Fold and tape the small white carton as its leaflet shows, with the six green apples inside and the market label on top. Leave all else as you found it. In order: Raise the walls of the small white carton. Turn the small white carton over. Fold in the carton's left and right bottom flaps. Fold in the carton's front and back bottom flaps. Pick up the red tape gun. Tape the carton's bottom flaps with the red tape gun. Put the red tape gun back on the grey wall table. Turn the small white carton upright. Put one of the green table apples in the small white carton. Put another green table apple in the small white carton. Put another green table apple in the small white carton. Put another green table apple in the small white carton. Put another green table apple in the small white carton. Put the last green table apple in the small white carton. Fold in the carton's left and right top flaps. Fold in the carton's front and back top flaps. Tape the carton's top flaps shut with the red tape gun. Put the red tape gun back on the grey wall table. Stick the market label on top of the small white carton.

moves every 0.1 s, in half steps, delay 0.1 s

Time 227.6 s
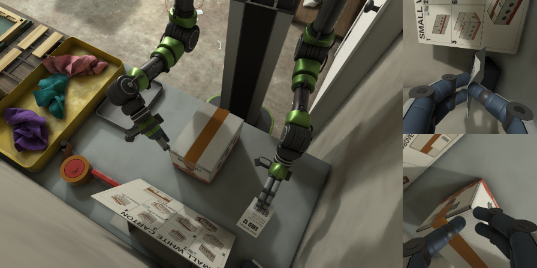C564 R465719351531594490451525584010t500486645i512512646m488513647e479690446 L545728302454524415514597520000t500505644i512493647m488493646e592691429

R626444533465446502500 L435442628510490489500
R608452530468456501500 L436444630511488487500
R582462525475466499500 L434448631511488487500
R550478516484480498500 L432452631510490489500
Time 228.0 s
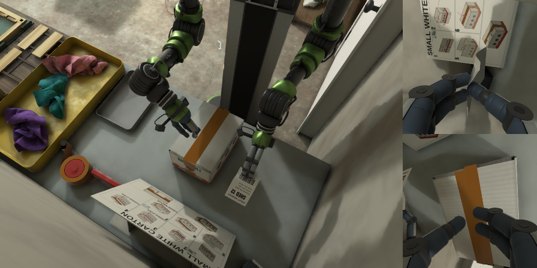C564 R487709356534592481427538557010t500486645i512512646m488513647e484691454 L534718325462533414519594528000t500505644i512493647m488493646e602690438

L430456630508492490500
L432458631506494494500
L434460629505496498500
L446466615504498499500
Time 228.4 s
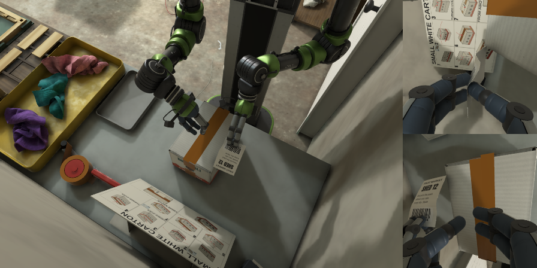C564 R494706358536591477423542548010t500486645i512512646m488513647e486692456 L521709351471540413523591534000t500505644i512493647m488493646e608689433

R501498503 L461474592504500501500
L477484558
hold
Lt500495498m500507497
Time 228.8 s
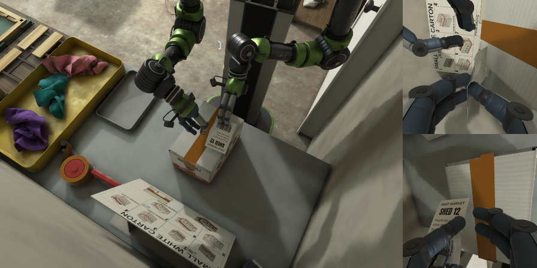C564 R494706358536590477423543548010t500486645i512512646m488513647e485692456 L515705366471541414522591536000t500505644i512493647m488493646e608690427

Lt500496499i500507497m500506498
L499500502
hold
hold
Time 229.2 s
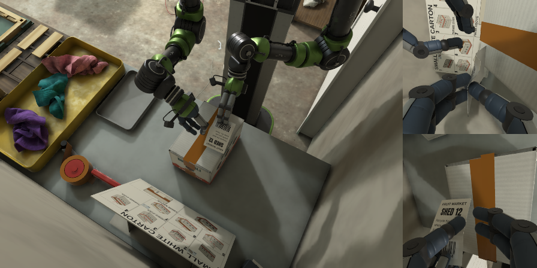C564 R494706358536591477423543548010t500486645i512512646m488513647e485692456 L514705366471542414522591536000t500506645i512493647m488493647e607690426

hold
R499500502
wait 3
L502512501503508503500
R504500501 L506524500506516506500
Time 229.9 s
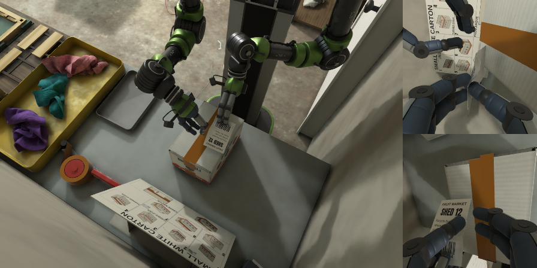C564 R493707358536591477423543548010t500486645i512512646m488513647e485692456 L514705366470542414522590536000t500506645i512493647m488493647e607690426

R518510492 L509534503509514505500
R535522481 L510538508508508501500
R547532470 L509538512508504496500
R551538465500498500500 L508540513511502493500
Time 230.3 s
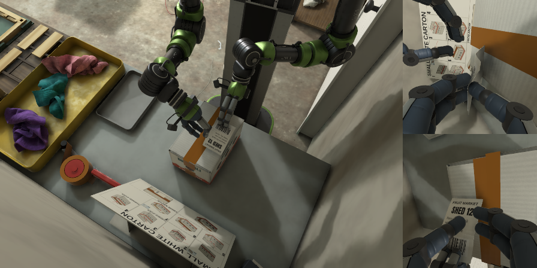C564 R496708356536591477423542548010t500486645i512512646m488513647e486691456 L515710366464544418523589538000t500506645i512493647m488493647e612689429

R550544467 L506538513516500491500
R547548470 L503538510521500488500
R534552482 L502538507524500485500
R519554494 L502534505524500485500
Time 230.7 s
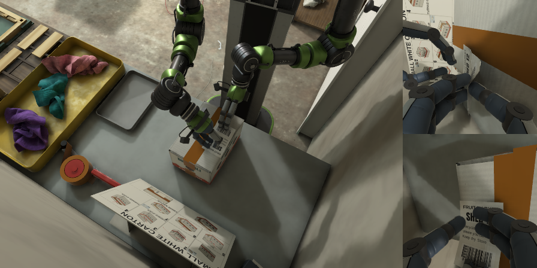C564 R505716350536591478423542547010t500486645i512512646m488513647e486691453 L516718368466553423528584546000t500506645i512493647m488493647e611689429

R508548503 L501524503517500489500
R503536503 L501510503
R501520503
R501510503i500502501
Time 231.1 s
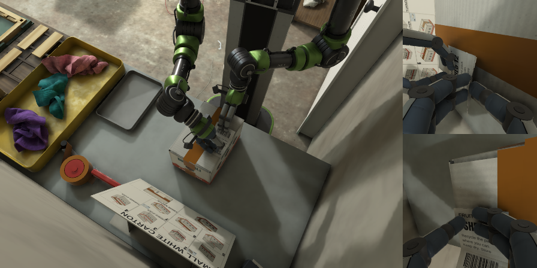C564 R507725349536591478423542547008t500486645i512511646m488511645e486691454 L516723369470564429534577555000t500507645i512493646m488493647e607690429

R503496503 Lt500493497i500507497m500507497
R506486506i500505502m500504502 Lt500492496i500508496m500508496
R514484520i500505502m500505502 Lm500509496
R520488533m500502501 Lt500492496
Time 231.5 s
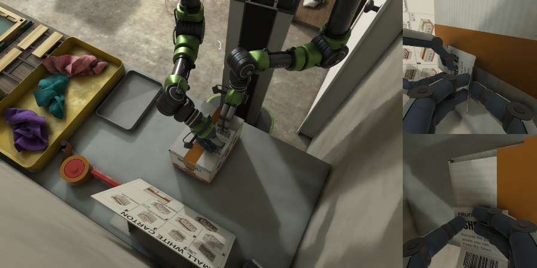C564 R507724349536591478423542547010t500486645i512513647m488513646e486691454 L516723369470564429534576555000t500506645i512493646m488493647e606690429

R521498537i500501500
R516504531i500499500m500499500 Lm500508496
R510512520
R505518508 Lt500494497i500506497m500506497
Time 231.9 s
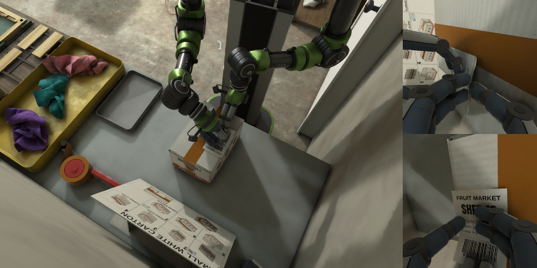C564 R511724355536591478423542547011t500486645i512514647m488513647e487692460 L517723369470564429533577555000t500506645i512493646m488494646e607690429

Lt500498499i500502499m500502499
Ri500501500 Lt500501500i500499500m500499500
Ri500503501m500504501 Lt500502500i500498500m500498500
Rm500505502 Lt500503500i500497500m500497500
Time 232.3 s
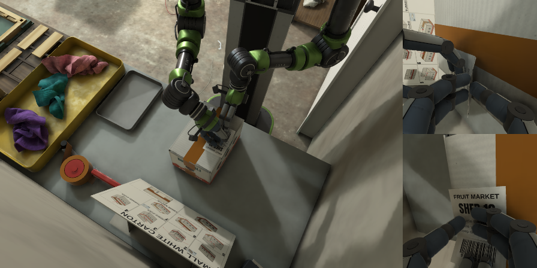C564 R511725355536591477423542547007t500486645i512510646m488510645e487692461 L517723369470564429534577555000t500507645i512493646m488493647e607690429

R504508501i500505502m500506502 Lt500504500i500495500m500495500
Lt500507500i500495500m500494500
Ri500506502m500507503 Lt500507500
Ri500506503m500507503 Lt500506500
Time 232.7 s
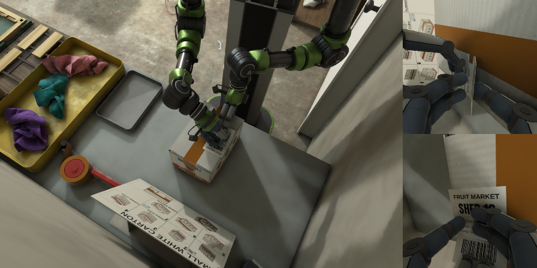C564 R511725355536591477423542547007t500486645i512510645m488510645e487692461 L516723369470564429534577555006t500512645i512488646m488489646e607690429

Ri500507503m500508503
hold
Ri500508503m500509503
Rm500509504 L503500503t500499501
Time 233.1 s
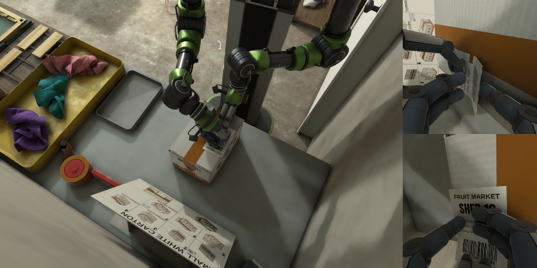C564 R511725355536591477423542547008t500486645i512511646m488510645e487692461 L516723369470564429534577555014t500518645i512487646m488486646e607690429

Ri500509503m500510504 L509500512
L515498522
Rm500510504 L520496533t500498500
R501508503i500509504m500511504 L528494540
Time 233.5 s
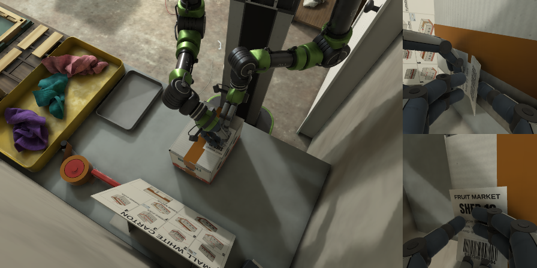C564 R511725355536590478423543547008t500486645i512511646m488511646e487692461 L517723370470564429533577555013t500516646i512487646m488486646e608690429

R502496505i500510504 L537490539500500500500t500499499
R505486510i500510504m500512504 L550488533497500501500
R513486524 L567484520495500502500t500498498
R523492538 L581482506492500504500
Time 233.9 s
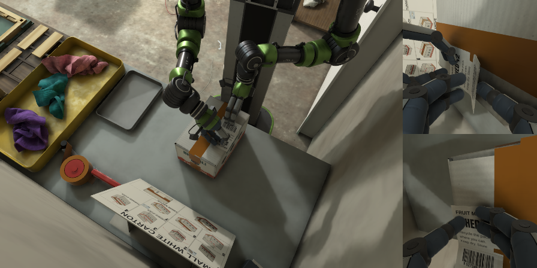C564 R512723356536591478423542547014t500486645i512517649m488517649e487692461 L524722376469563429533577554013t500516646i512487646m488486646e615688430

R528500546i500501499m500503500 L579482499492500504500
R527508544i500495498m500499499 L568484499494500504500
R517516529i500493498m500497499 L542490500
R507520515i500494498m500497499 L519494500497500501500
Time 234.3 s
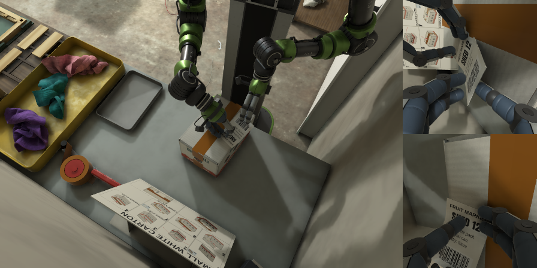C564 R516723363536591478423542547015t500486645i512517648m488518648e488691469 L537719376468559426531580551011t500515645i512487646m488486646e629683436

R501518504m500498500
hold
R502510501 L500500500
Ri500502501
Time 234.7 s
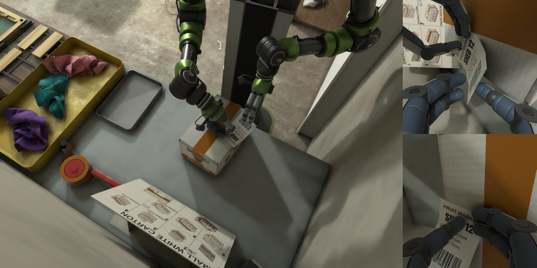C564 R516725364536591478423542547008t500486645i512511645m488510645e488691471 L538718376467559426531581550011t500515645i512487646m488486646e631681437

Rm500505502
Ri500503502m500506503 Lt500500501
Ri500504502m500507503
hold
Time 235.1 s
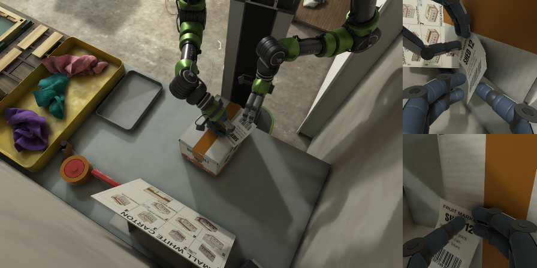C564 R516725364536591478423542547008t500486645i512511646m488510645e488691471 L538718376467559426531581550011t500515645i512487646m488486646e631681437

Rm500508503
Ri500505502 L501502498
Rm500509503 L501502496
Rm500509504
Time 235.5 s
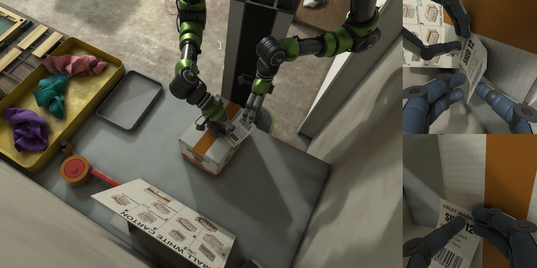C564 R516725364536591478423542547008t500486645i512511646m488511645e488691471 L538718376467559426531581550011t500515646i512487646m488486646e631681437

Ri500506503m500510504
hold
Rm500510504
Rm500511504
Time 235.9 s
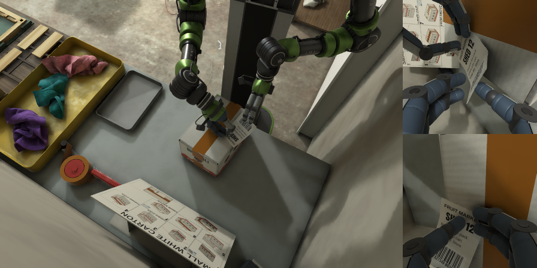C564 R516724364536591477423542547009t500486645i512512646m488511646e488691471 L538718375467559426531581550011t500515646i512487646m488486646e631681438

Ri500506502 L500500500499504502500t500502499i500498500m500498500
L499502497499514504500
L497504497501522504500t500503499m500499500
Rm500512504 L495504496500528506500t500502500
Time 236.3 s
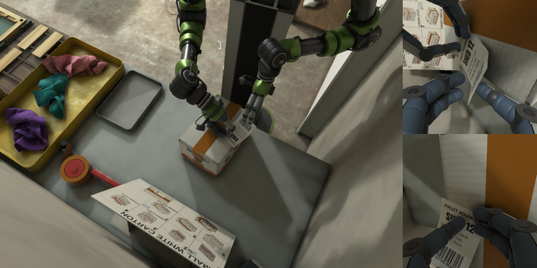C564 R516724364536591477423542547009t500486645i512512646m488511646e488691471 L538719375463558427532581549014t500516645i512485646m488485646e632681439

L495504496500530506500
Ri500506503m500512504 L494504498499530508500
Rm500512504 L492506497500530506500t500501501
L492506497500530506500
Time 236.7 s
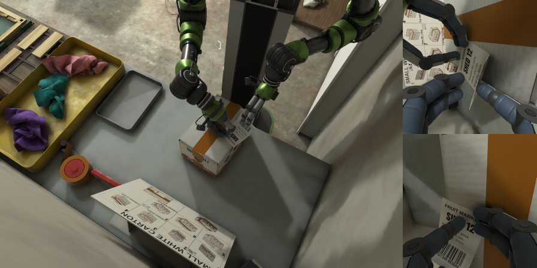C564 R517724364536591477423542547009t500486645i512513647m488512646e488691470 L537719374448556435537583542015t500517645i512485646m488485646e632678447

Ri500506502m500513503 L492506497501524504500
hold
L496504501499506502500t500504502
Rm500513504
